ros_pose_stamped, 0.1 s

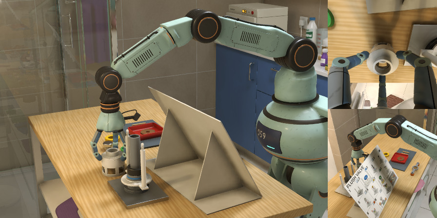R 661 -46 65, 0 0 -100, 49 87 0, 70, tips 0 -42 147, 38 22 147, -38 22 147. Base. Camera 1096 1405 695, -37 -88 -30, -92 40 -2
pose: {position: {x: 0.6607, y: -0.0460, z: 0.0653}, orientation: {x: 0.255, y: 0.967, z: 0.001, w: 0.000}}
gripper: {position: 0.0704}
thumb: {thumb_x: 0.0000, thumb_y: -0.0424, thumb_z: 0.1468}
index: {index_x: 0.0377, index_y: 0.0217, index_z: 0.1467}
middle: {middle_x: -0.0378, middle_y: 0.0218, middle_z: 0.1468}
base: {forward: 0.0000, left: 0.0000, turn_left: 0.000}

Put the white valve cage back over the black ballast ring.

pose: {position: {x: 0.6607, y: -0.0461, z: 0.0656}, orientation: {x: 0.255, y: 0.967, z: 0.001, w: 0.000}}
gripper: {position: 0.0542}
thumb: {thumb_x: 0.0000, thumb_y: -0.0135, thumb_z: 0.1368}
index: {index_x: 0.0030, index_y: 0.0009, index_z: 0.1318}
middle: {middle_x: -0.0024, middle_y: 0.0014, middle_z: 0.1318}
base: {forward: 0.0000, left: -0.0001, turn_left: 0.000}
